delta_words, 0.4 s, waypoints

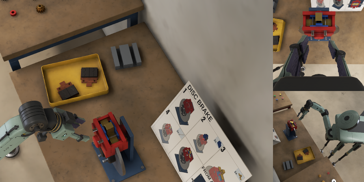R -158 1362 647, 46 86 23, 44 1 -90, 50. Base. Camera 1722, 2 86 51, 100 -2 0

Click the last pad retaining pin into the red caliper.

done
